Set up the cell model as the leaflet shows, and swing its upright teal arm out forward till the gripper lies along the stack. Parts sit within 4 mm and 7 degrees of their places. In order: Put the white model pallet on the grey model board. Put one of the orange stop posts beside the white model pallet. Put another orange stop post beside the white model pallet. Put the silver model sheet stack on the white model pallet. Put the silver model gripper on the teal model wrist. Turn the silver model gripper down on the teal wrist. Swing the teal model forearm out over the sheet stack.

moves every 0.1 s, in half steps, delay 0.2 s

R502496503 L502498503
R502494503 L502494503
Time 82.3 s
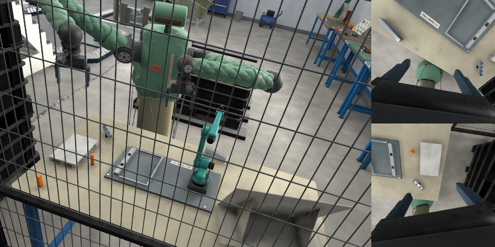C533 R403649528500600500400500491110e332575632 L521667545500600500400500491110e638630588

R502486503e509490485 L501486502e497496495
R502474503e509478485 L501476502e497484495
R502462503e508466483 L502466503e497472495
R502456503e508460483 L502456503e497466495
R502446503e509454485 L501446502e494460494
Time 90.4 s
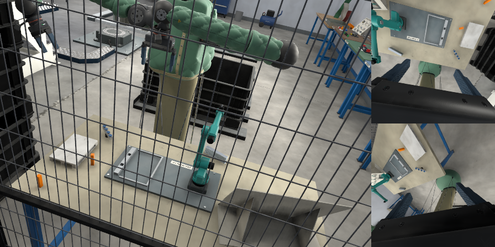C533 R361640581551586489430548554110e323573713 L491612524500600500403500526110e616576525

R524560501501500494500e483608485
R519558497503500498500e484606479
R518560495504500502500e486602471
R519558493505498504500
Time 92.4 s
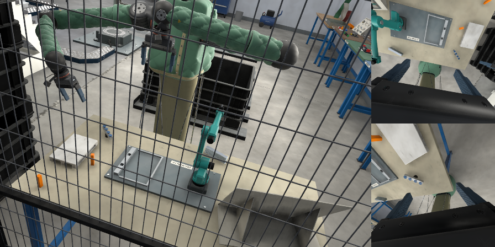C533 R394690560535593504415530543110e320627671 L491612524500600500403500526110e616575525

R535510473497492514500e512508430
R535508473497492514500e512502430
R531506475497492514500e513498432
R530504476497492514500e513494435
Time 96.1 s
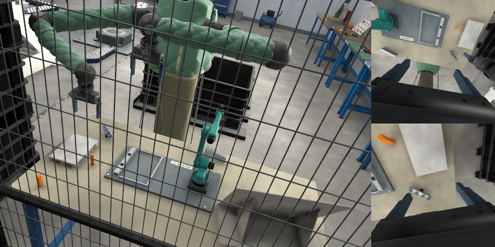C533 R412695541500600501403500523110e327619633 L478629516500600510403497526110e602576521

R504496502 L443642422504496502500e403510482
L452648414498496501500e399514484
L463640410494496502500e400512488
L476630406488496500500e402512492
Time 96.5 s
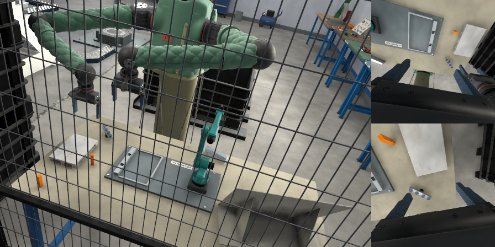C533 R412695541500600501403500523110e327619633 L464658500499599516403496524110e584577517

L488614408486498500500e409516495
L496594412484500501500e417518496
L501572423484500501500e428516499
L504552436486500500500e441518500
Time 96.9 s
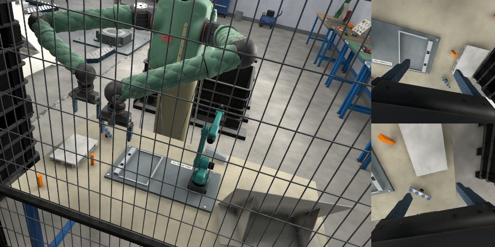C533 R412695541500600500403500523110e327619633 L459684481500600510403498522110e567577516

L505532452487502499500e452520500
L505516471e467518500
L503504491496500500500
hold
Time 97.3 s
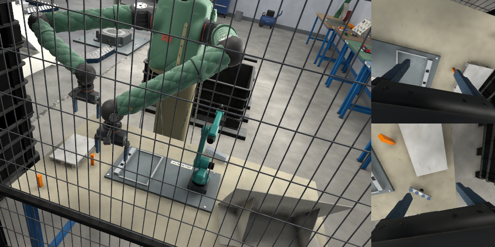C533 R412695541500600500403500523110e327619633 L459695469501600501403500523110e560577517

hold
L503496501
hold
hold
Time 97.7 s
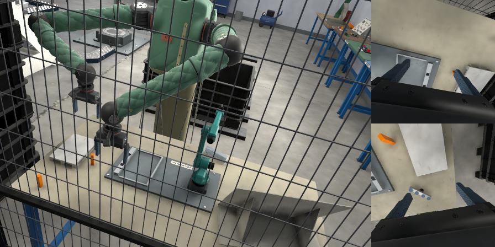C533 R412695541500600500403500523110e327619633 L459695468500600500403500523110e559577517

L504496502
L505494504
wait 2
L503496501
hold
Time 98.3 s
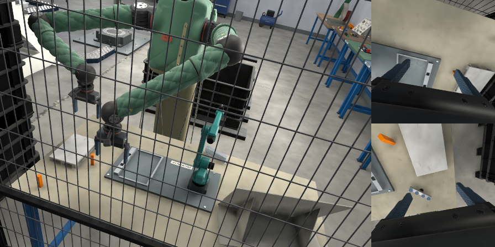C533 R412695541500600500403500523110e327619633 L459695468500600500403500523110e560576517

R503502501498500501460 L489500505500500500460e481536496
R503510501498500501460 L464506511500500500460e471556495
R503520501500500500460 L435516521500500500464
R501526502500500500466 L412522526
R502532503 L395522529e398554511
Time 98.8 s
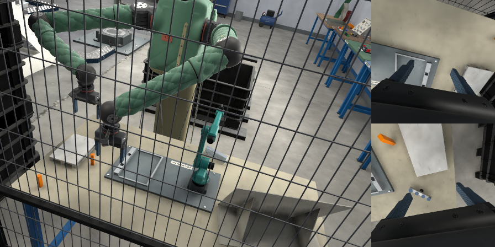C533 R412696541500600500403500523089e328620633 L454696469500600500403500523071e556582516

R501538502 L394524530e389554516
R503544501 L392522531e388556522
R504544502 L398522530e390562525
R506544501e507518488 L398522530e389562531
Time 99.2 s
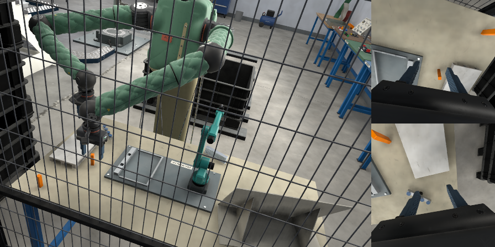C533 R412704541500600500403500523066e328624632 L433702475501600501403501523066e536590519

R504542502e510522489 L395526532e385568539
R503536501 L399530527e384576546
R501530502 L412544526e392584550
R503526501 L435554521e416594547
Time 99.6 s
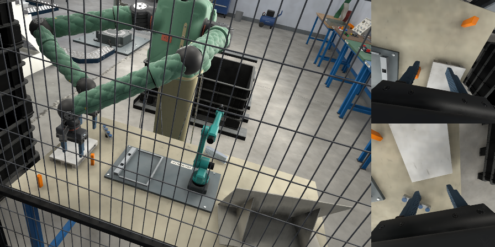C533 R412714541500600500403500523066e330627631 L410707481501600501403500523066e516599526

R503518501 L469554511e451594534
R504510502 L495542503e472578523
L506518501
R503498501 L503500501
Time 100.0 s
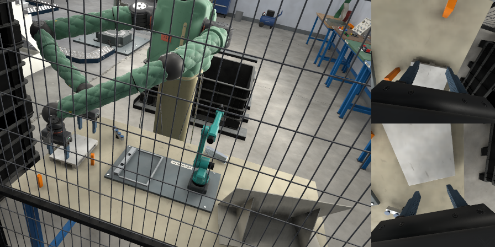C533 R412720541500600500403500523066e330629630 L399719484501600501403501523066e507613531

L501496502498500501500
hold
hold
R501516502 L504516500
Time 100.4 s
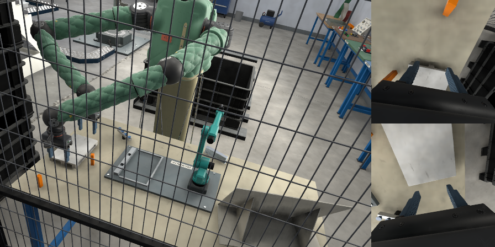C533 R412720541500600500403500523066e330629631 L399720484500600500403500523066e506613531

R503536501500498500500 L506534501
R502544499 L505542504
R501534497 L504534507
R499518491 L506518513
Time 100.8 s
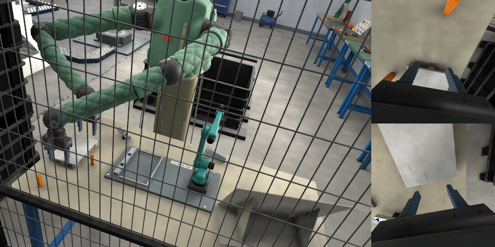C533 R412725541500600500403500522066e331632630 L399725484500600500403500523066e506618532

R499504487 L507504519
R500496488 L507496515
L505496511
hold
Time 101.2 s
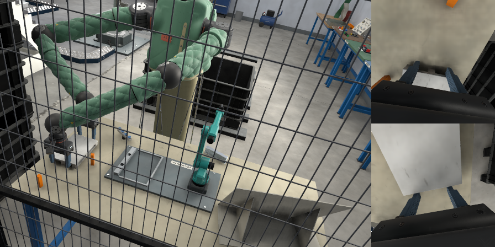C533 R412729539500600500403500522066e332634629 L400729486500600499403500522066e507619531

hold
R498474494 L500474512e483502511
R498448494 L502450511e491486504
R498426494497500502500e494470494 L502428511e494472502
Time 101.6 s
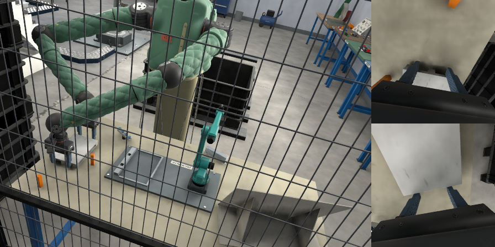C533 R412729539500600501402500522066e332633629 L400729486500600499403500522066e507618531

R501422494 L504426514
R506422491 L509422511
R518426491 L520430509
R545444485 L547450503503502501500e535474485
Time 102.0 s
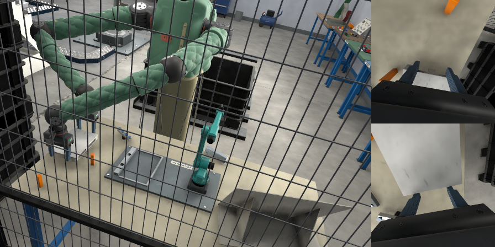C533 R412716539500600500402500522066e330627629 L400715486500600499402500522066e510607528

R575464480 L577468498e555480474
R596480476 L598484494e572488471
R604490476498502501500e548520419 L606494494e575494473
R608494476e552524419 L608496495e578496476
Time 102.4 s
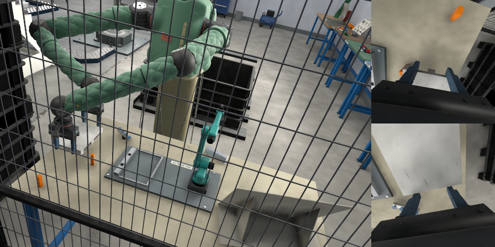C533 R423707537500600500403500522066e335627620 L411706484499600498403500522066e524598522

R608490476e559518417 L606494494502504499500e579496478
R605494478e561522421 L605498497e575502483
R605492478497500499500e566522422 L607498496e578502488
R605494475497500499500e570522424 L608498495e577502491
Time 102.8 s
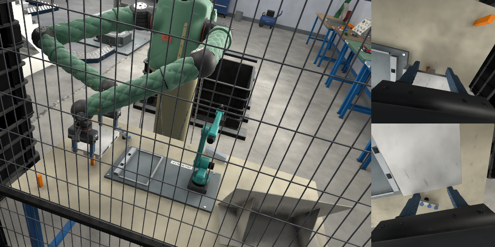C533 R445707534499600501403499524066e346631604 L432706480499600498403500524066e543593517

R605494475e573522425 L607498493e578502488
R606494477e577522427 L608498495e578504492
R605494478497502499500e579520430 L607498496504502500500e577508494
R605494475e583518433 L606498494e576506496
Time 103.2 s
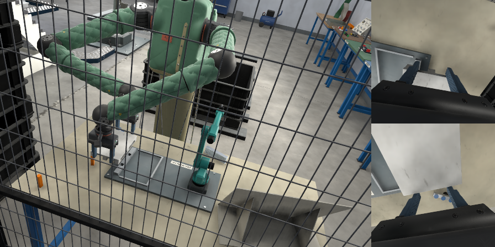C533 R466707530500600501403499524066e360635589 L453706477499600498403500524066e562589515

R596498476e581518441 L598502494502502499500e569510501
R578510481 L580514499502502499500e550518501
R557522485 L559526503
R533532488 L537536505
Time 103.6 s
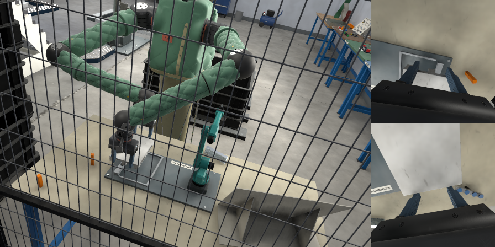C533 R487707527500600501403500525066e375638577 L474707473499600498403499525066e578587515

R518536491 L522540508
R505534492 L509538511
R498526494 L502530511
R497516495 L500520512
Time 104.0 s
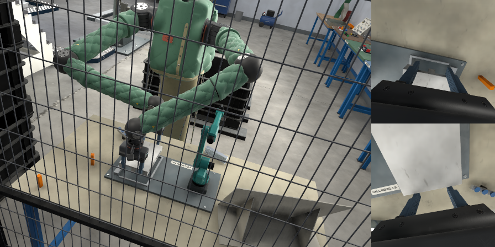C533 R495715526500600501403500525066e380644575 L481714472499600499403499525066e581592515

R497510495 L501512513
L500504512
R497498492 L500502512
hold
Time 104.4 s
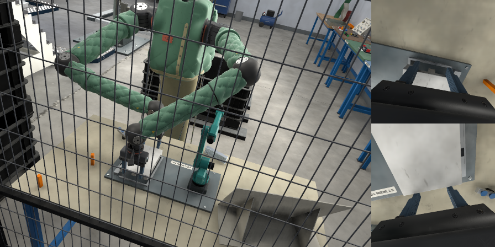C533 R495719526500600501403500525066e381646576 L481719472499600498403500525066e581594515

hold
R496494493
hold
R496496493
R494504494 L496508512e477518498
R491512494e503502501 L494516513
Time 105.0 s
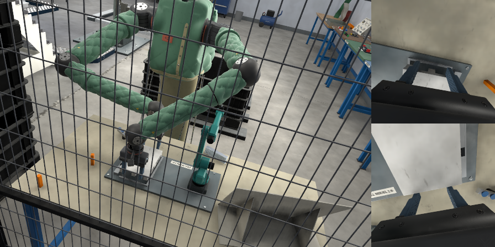C533 R495720526500600501403500525066e381646576 L481719472499600498403500525066e580595515

R491516494 L494520513
R493514493498500501500 L496518512
R494516494 L499520513503502498500
R496514493 L499518513
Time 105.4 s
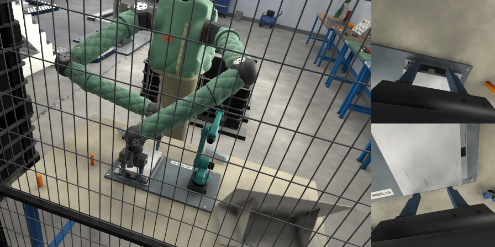C533 R494723526500600501403500525066e381647577 L480722472499600498403499525066e578596515

R497510495 L500512512
hold
R496498493497500502500
hold
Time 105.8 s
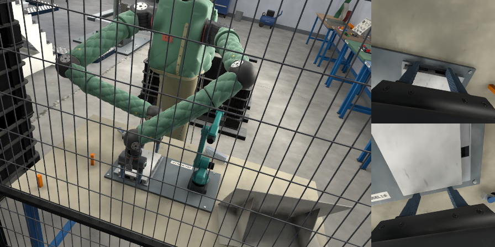C533 R494726526500600501403500525066e381648577 L480726472499600499403500526066e577598515

R497496495
R498496504 L498498501
R500492512 L496494493
R503472512 L499470491500500500500
